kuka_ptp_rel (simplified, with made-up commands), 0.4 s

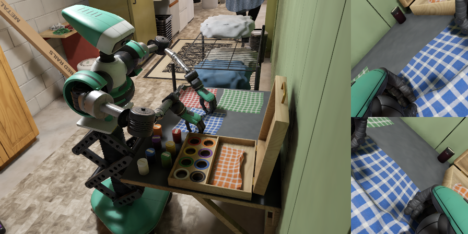R joints 93 22 -107 114 -143 74 -82, 441 53 16, 2 5 -100, 99 14 2, 33, tips 15 23 125, 21 71 125, 4 70 125, -13 71 122, -28 73 109. L joints 77 80 -91 122 51 -38 39, 468 243 13, 3 -4 -100, -94 35 -4, 1, tips 17 -44 120, 21 -59 123, 4 -61 123, -13 -60 121, -28 -62 109. Torso joints 218. Base. Camera 725 -1030 837, -28 79 -55, 96 28 -8

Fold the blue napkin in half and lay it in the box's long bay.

R: GRIP(34.0)
R: SET_thumb({thumb_x 0.6, thumb_y -1.0, thumb_z 0.0})
L: PTP_REL {A1 -0.12, A2 -0.37, A3 0.11, A4 -0.57, A5 0.40, A6 0.48, A7 -0.21}
L: GRIP(0.0)
L: SET_thumb({thumb_x 0.0, thumb_y -2.4, thumb_z -0.7})
L: SET_index({index_x -0.3, index_y 2.0, index_z 0.0})
L: SET_middle({middle_x 0.0, middle_y 2.8, middle_z 0.2})
L: SET_ring({ring_x 0.0, ring_y 2.7, ring_z 0.0})
L: SET_little({little_x -0.1, little_y 1.4, little_z 0.0})
